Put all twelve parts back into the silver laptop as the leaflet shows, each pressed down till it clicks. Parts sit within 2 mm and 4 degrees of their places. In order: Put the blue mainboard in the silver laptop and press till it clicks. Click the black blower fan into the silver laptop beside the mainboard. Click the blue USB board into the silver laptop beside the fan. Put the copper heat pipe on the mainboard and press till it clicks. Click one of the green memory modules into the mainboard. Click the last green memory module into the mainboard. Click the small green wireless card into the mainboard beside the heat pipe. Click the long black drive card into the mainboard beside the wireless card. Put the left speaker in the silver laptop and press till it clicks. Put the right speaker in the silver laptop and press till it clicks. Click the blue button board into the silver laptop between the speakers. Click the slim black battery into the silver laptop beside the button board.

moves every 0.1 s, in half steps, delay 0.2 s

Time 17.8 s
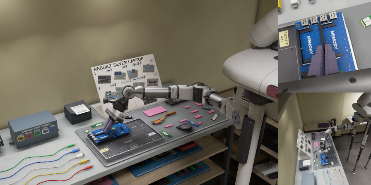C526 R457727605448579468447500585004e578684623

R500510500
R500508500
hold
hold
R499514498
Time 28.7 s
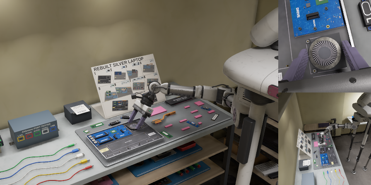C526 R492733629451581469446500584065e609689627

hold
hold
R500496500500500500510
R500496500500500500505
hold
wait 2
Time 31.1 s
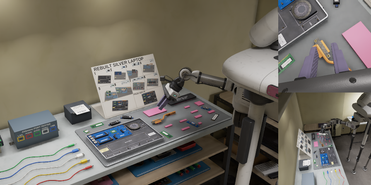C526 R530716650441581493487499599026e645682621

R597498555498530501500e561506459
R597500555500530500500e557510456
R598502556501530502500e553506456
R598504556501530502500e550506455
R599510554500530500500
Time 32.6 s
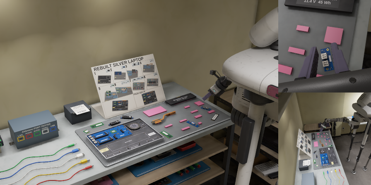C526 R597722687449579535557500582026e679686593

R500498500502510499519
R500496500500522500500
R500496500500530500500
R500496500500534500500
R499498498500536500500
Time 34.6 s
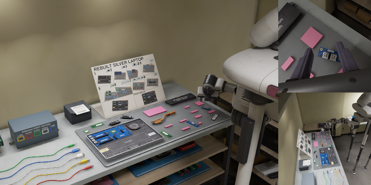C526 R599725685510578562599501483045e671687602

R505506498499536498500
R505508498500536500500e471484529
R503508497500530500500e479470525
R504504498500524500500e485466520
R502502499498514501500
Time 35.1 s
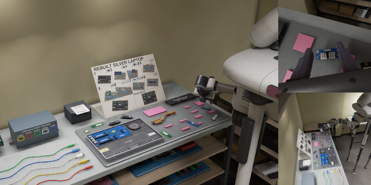C526 R600727684530578555587501451045e663687609

hold
hold
hold
R500514500
R500528500
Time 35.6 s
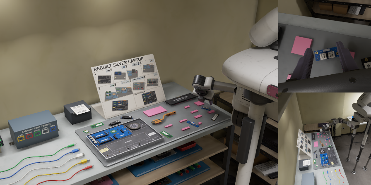C526 R600727684534579551583500444045e661683612

R500530500
R500524500
R500516500
R500510500
hold
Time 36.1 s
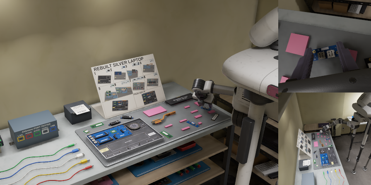C526 R600733684534579551583500444045e660686611

hold
R500500500500500500460
R500500500500500500460
R500500500500500500460
R500500500500500500464
hold
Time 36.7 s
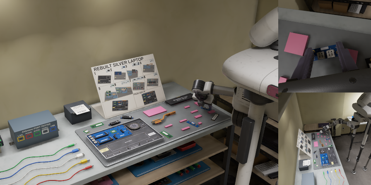C526 R600734684534579551583500444036e660686611

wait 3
R500480500e503482503
R499462498500498500500e505458506
R489464496500488500500e507446506
R476476491500478500500e507458501
R464480488500470500500e509480496
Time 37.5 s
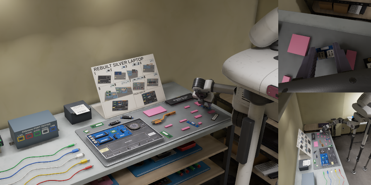C526 R600730684534578552583500445031e661682612

R456480485500466500500e512490492
R452482482500462500500e512490492
R451486480500462500500e509486496
R451488480500462500500e509488496
R451488480500462500500e506494495
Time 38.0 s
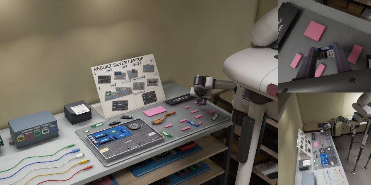C526 R590724681519578559595500470031e663675611

R451488480500462500500e505492496
R449492479500462500500
R448494478500464500500
R448494478501464502500
R451494479501462502500
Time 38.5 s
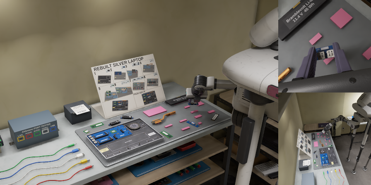C526 R577721675497578562600500505031e665673610

R450494477500462500500
R450496477500462500500
R450498477500462500500
R452496476500462500500
R452496476498462501500
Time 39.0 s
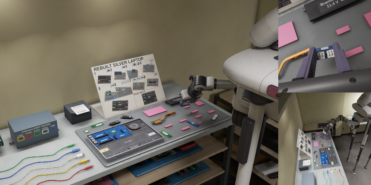C526 R563720669476578558592500539031e665672610

R450498477498462501500
R452500476500464500500
R451500474500464500500
R451500474500462500500
R453500473500462500500
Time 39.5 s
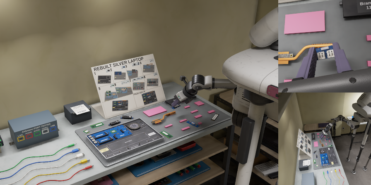C526 R550719663458578546573500568031e662671612

R453502473501462502500
R453502473501462502500
R453502475500464500500
R454502472500464500500
R454504472500462500500
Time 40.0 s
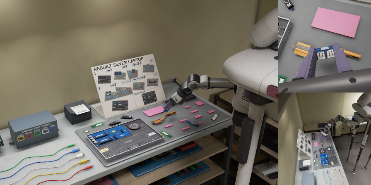C526 R537719655444578528545499589031e657671616

R454506472500462500500
R455504474500462500500
R455506474500462500500
R457506473500462500500
R457508473500464500500
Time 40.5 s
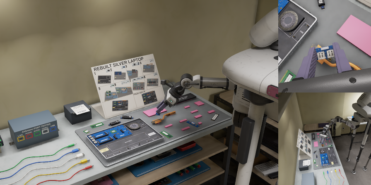C526 R524720648438578507511500599031e648673621

R457510473500464500500
R457510473500462500500
R460512474500462500500
R462514475500464500500
R466514478502464499500
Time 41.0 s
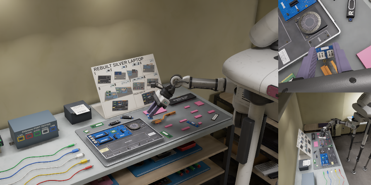C526 R512723641439578485476500597031e635678625

R475512483502468499500
R483512488500476500500
R492508493500488500500
R497502497500496500500
hold
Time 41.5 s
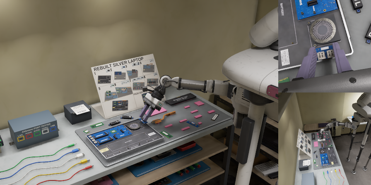C526 R504726635447578468448500585031e623682627

hold
R501508502
R502514504
R502516504
R501514502
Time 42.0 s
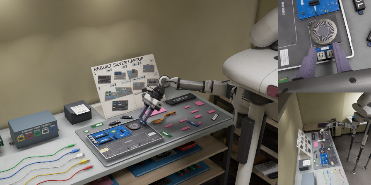C526 R504727635447578467446500584031e622683628

R500512500
R499510498
hold
hold
R500510500
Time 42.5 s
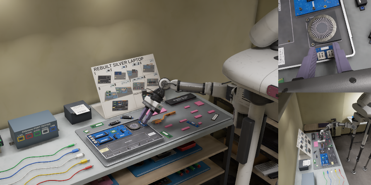C526 R504730635447578467447500585031e622685627

R497516499
R497520499
R497524497
R497524497
hold
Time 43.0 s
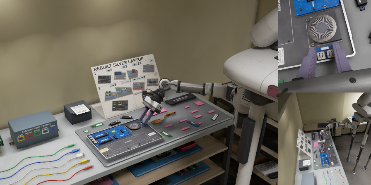C526 R504730635447578467447500585031e622685627

hold
R497510499
R500498500
R500496500
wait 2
R500496500500500500510
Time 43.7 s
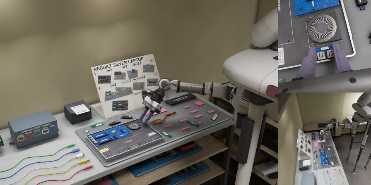C526 R504730635447578467447500585031e622685627

R500496500500500500505
hold
hold
hold
hold
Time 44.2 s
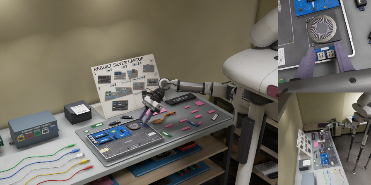C526 R504730635447578467447500585036e622684627

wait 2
R500482500
R505466502500500500510
R528466514
R555476525
R579488534
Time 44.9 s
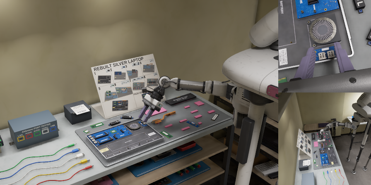C526 R504726635447578467447500585036e622683628

R590502538
R574514532499498498500
R549520521
R522516510
R505506502
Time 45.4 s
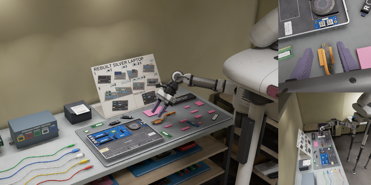C526 R524724644448578467446500584046e636683624

hold
R500500500
R500502500
R499514498
R498524496500502500500
R498528496
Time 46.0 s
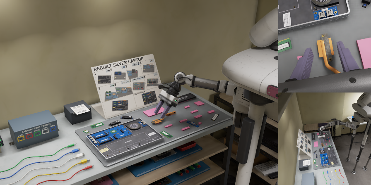C526 R527726645448579467446500584046e638684623

R501524497
R500516500
R501510502
hold
hold
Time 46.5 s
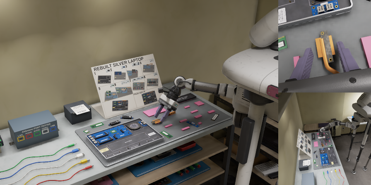C526 R526732645448579467447500585046e638687623

R500500500500500500460
R500500500500500500460
R500500500500500500460
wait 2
R500500500500500500465
hold
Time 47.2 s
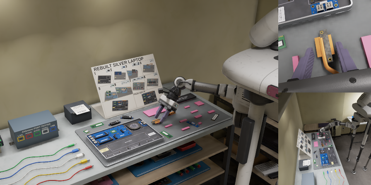C526 R526733645448579467447500585035e638687623

hold
R500478500
R497458499
R478452490
R455458479
R433468469
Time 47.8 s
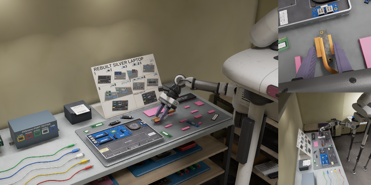C526 R526729645448579467447500585033e638685623

R417472463
R409480460
R408488458
R408494456
R408500456
